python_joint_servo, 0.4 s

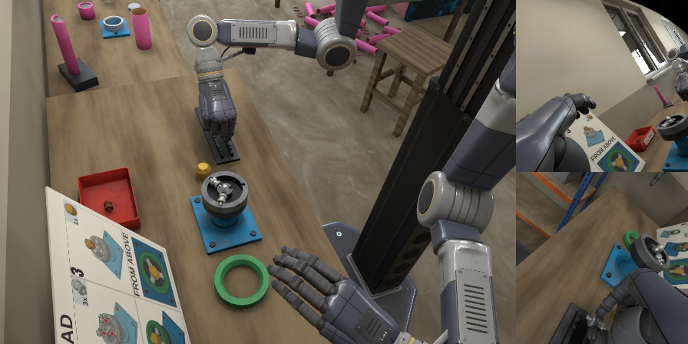R joints 42 9 -28 83 41 -100 -102, 372 -198 69, 0 0 -100, -2 100 0, 3, tips 15 33 124, 16 59 125, 7 44 68, -9 40 60, -21 40 54. L joints 41 12 17 75 80 -115 -87, 387 281 206, 32 -69 -65, -44 51 -74, 96, tips 15 26 114, 21 -121 115, 4 -121 116, -13 -121 112, -29 -118 92. Torso joints 728. Base. Camera 578 496 761, -26 -61 -75, -94 33 6
right.servo_j([0.734, 0.163, -0.482, 1.449, 0.708, -1.751, -1.778])
right.gripper.move(0.003)
right.move_thumb(0.015, 0.033, 0.124)
right.move_index(0.016, 0.059, 0.125)
right.move_middle(0.007, 0.044, 0.068)
right.move_ring(-0.009, 0.040, 0.060)
right.move_little(-0.021, 0.040, 0.054)
left.servo_j([0.709, 0.217, 0.289, 1.311, 1.402, -2.007, -1.525])
left.gripper.move(0.096)
left.move_thumb(0.015, 0.026, 0.114)
left.move_index(0.021, -0.121, 0.115)
left.move_middle(0.004, -0.121, 0.116)
left.move_ring(-0.013, -0.121, 0.112)
left.move_little(-0.029, -0.118, 0.092)
torso.move(0.728)
base.move(0.000, 0.000, 0.000)

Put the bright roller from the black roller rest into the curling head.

right.servo_j([0.732, 0.228, -0.538, 1.654, 0.799, -1.910, -1.551])
right.gripper.move(0.000)
right.move_thumb(0.016, 0.045, 0.120)
right.move_index(0.018, 0.047, 0.121)
right.move_middle(0.007, 0.044, 0.065)
right.move_ring(-0.009, 0.041, 0.057)
right.move_little(-0.021, 0.041, 0.051)
left.servo_j([0.709, 0.218, 0.289, 1.311, 1.402, -2.008, -1.523])
left.move_thumb(0.015, 0.027, 0.114)
left.move_index(0.022, -0.121, 0.115)
